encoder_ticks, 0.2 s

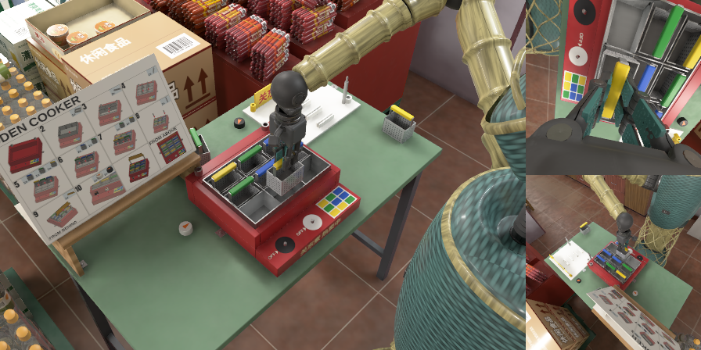R joints 124 41 58 120 -72 -71 -13, 619 -128 220, 0 0 -100, 99 -14 0, 16. Torso joints 667. Base. Camera 79 664 1233, 41 -52 -75, -79 -61 0
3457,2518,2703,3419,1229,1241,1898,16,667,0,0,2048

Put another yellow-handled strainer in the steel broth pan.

3449,2519,2697,3420,1223,1252,1898,0,667,0,0,2048
